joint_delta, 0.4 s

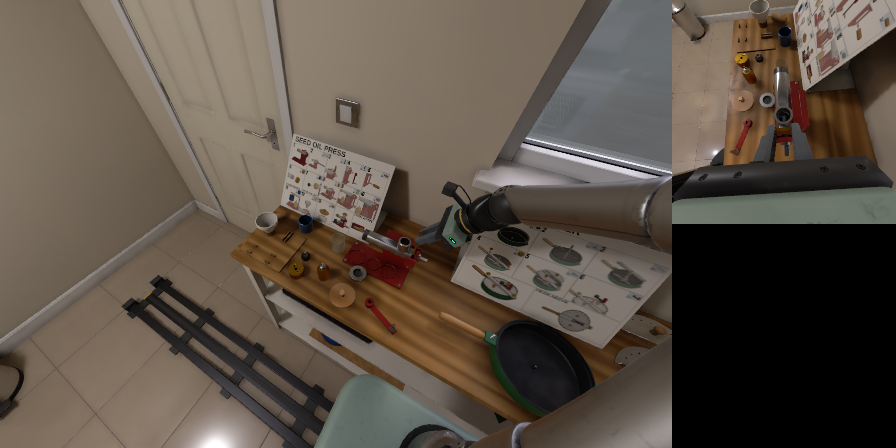R joints 30 25 45 117 27 40 82, 473 188 1062, 1 57 -82, 100 -1 0, 21. Torso joints 580. Base. Head 29 49. Camera 1 188 1588, 57 32 -76, 49 -87 0

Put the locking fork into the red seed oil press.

R506530507512484467496480 T499
